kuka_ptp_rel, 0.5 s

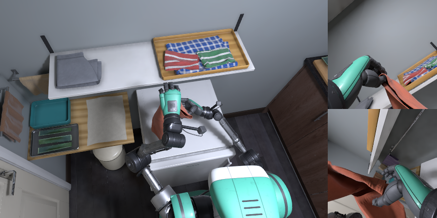R joints 50 12 -32 95 93 -37 51, 535 111 328, -31 93 20, 95 31 1, 80, tips 15 -1 125, 21 94 125, 4 94 125, -13 95 122, -28 94 107. L joints 98 28 -18 113 34 -97 28, 484 171 605, 80 -11 -59, -58 8 -81, 0, tips 15 -42 124, 22 -55 126, 4 -52 125, -13 -57 121, -27 -49 109. Torso joints 237. Base. Camera 18 328 1360, 45 -12 -88, -19 -98 4

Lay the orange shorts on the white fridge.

R: PTP_REL {A1 3.29, A2 0.28, A3 -4.80, A4 -1.46, A5 1.82, A6 3.30, A7 0.72}
R: GRIP(80.3)
L: PTP_REL {A1 -0.27, A2 0.05, A3 0.00, A4 0.12, A5 -0.04, A6 0.10, A7 0.03}
SET_torso({t1 0.9})
